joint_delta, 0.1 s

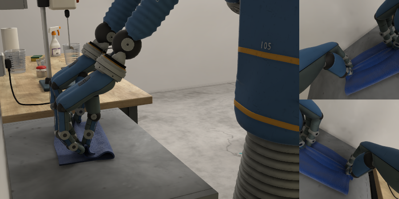R joints 125 -16 -4 90 5 1 16, 818 -184 45, 0 0 -100, 99 -11 0, 0, tips 26 59 199, 37 84 201, 7 83 199, -22 81 194. L joints 121 -20 1 79 2 -4 12, 843 49 45, 0 0 -100, -99 11 0, 0, tips 27 -61 199, 38 -86 201, 7 -83 199, -22 -81 194. Torso joints 335. Camera 1041 1042 457, -37 -88 -28, -92 39 -2

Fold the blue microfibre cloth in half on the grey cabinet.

R502498501503501502501507t500488500i500516500m500519502r499525503 L502501501506500504499507t500511500i499487501m500480502r499476502
